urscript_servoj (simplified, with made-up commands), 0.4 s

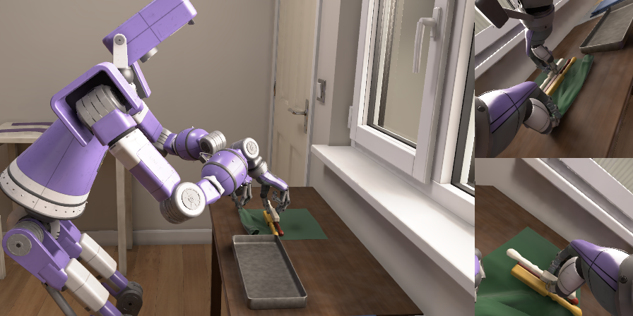R joints 66 9 -46 96 7 -88 45, 561 -1 52, 0 0 -100, 100 2 0, 12, tips 15 32 124, 23 60 125, 6 60 125, -10 44 55. L joints 53 43 -44 121 33 -70 26, 462 112 32, 0 0 -100, -88 48 0, 0, tips 16 -46 122, 23 -54 125, 5 -52 124, -10 -43 56. Torso joints 391. Base. Camera 271 -1420 584, 12 96 -25, 99 -11 3
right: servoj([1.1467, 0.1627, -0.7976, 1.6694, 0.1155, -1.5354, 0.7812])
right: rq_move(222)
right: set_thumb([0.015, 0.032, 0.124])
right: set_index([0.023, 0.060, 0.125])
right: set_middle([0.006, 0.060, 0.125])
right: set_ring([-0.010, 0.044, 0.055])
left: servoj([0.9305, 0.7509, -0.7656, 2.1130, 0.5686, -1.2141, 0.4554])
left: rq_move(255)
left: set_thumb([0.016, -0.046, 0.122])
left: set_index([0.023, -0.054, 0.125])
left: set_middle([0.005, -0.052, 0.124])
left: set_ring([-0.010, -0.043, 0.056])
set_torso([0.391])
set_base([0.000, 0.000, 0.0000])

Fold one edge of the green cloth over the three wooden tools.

right: servoj([1.1318, 0.1562, -0.8066, 1.6428, 0.0999, -1.4999, 0.7886])
right: rq_move(255)
right: set_thumb([0.017, 0.045, 0.120])
right: set_index([0.022, 0.053, 0.122])
right: set_middle([0.006, 0.054, 0.123])
left: servoj([0.9299, 0.7513, -0.7655, 2.1130, 0.5689, -1.2131, 0.4553])
left: set_thumb([0.016, -0.055, 0.118])
left: set_index([0.022, -0.048, 0.122])
left: set_middle([0.005, -0.048, 0.122])
left: set_ring([-0.010, -0.042, 0.056])
